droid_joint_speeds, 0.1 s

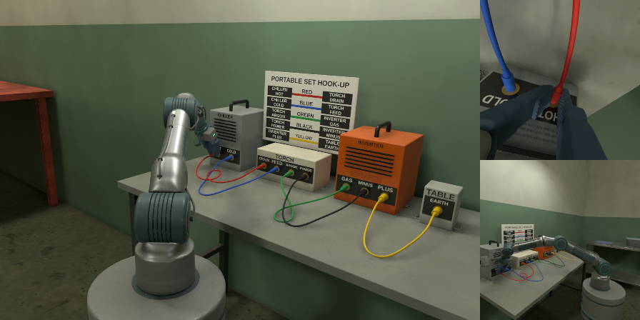R joints -30 56 48 -24 52 49, 798 344 918, 52 -8 -85, 15 99 0, 13. Torso joints 62. Base. Camera -652 -572 1405, 84 45 -29, 48 -88 2

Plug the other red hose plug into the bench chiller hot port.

[0.01, 0.05, -0.09, 0.02, 0.04, -0.03, 1.00, 0.000, 0.000, 0.000, 0.00]
